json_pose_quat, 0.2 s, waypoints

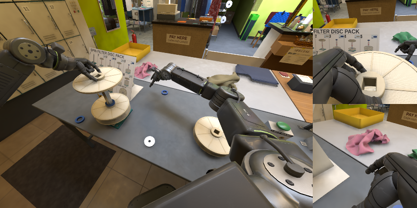R 711 -213 123, 23 53 -82, 92 -40 0, 51, tips 12 -4 105, 12 82 105, 5 37 62, -8 34 55, -18 33 50. L 611 71 290, -19 -54 -82, -95 31 1, 32, tips 14 -8 105, 13 -69 106, 5 -38 52, -9 -36 47, -18 -35 42. Base. Head -21 46. Camera 130 -29 540, 64 -25 -72, -36 -93 0
{"right": {"position": [0.711, -0.213, 0.123], "rotation": [0.167, -0.797, -0.522, -0.254], "gripper": 0.051, "thumb": [0.012, -0.004, 0.105], "index": [0.012, 0.082, 0.105], "middle": [0.005, 0.037, 0.062], "ring": [-0.008, 0.034, 0.055], "little": [-0.018, 0.033, 0.050]}, "left": {"position": [0.611, 0.071, 0.290], "rotation": [0.246, 0.559, -0.772, 0.175], "gripper": 0.032, "thumb": [0.014, -0.008, 0.105], "index": [0.013, -0.069, 0.106], "middle": [0.005, -0.038, 0.052], "ring": [-0.009, -0.036, 0.047], "little": [-0.018, -0.035, 0.042]}, "base": [0.000, 0.000, 0.000], "head": [-0.365, 0.807]}

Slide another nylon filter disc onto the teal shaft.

{"right": {"position": [0.712, -0.213, 0.123], "little": [-0.017, 0.033, 0.050]}, "left": {"position": [0.611, 0.071, 0.286], "rotation": [0.244, 0.561, -0.770, 0.179], "gripper": 0.017, "thumb": [0.015, -0.025, 0.103], "index": [0.014, -0.053, 0.104], "little": [-0.018, -0.035, 0.043]}}
